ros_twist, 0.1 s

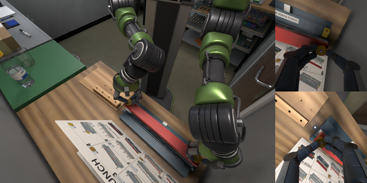R 469 -24 130, -2 4 -100, -45 89 4, 12, tips 0 -13 142, 12 15 146, -12 16 146. L 596 269 130, -1 -4 -100, 15 99 -4, 22, tips 0 21 146, 12 -18 147, -12 -17 147. Base. Camera 733 97 604, -55 -17 -82, -33 95 2

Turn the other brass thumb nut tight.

right_twist: {linear: {x: 0.000, y: 0.000, z: 0.000}, angular: {x: 0.00, y: 0.00, z: 0.00}}
right_gripper: {position: 0.000}
right_thumb: {thumb_x: 0.000, thumb_y: 0.000, thumb_z: 0.000}
right_index: {index_x: 0.000, index_y: 0.000, index_z: 0.000}
right_middle: {middle_x: 0.000, middle_y: 0.000, middle_z: 0.000}
left_twist: {linear: {x: 0.000, y: 0.000, z: 0.000}, angular: {x: 0.00, y: 0.00, z: 0.00}}
left_gripper: {position: 0.000}
left_thumb: {thumb_x: 0.000, thumb_y: -0.106, thumb_z: -0.073}
left_index: {index_x: 0.000, index_y: 0.089, index_z: -0.047}
left_middle: {middle_x: 0.000, middle_y: 0.090, middle_z: -0.047}
cmd_vel: {linear: {x: 0.000, y: 0.000}, angular: {z: 0.00}}
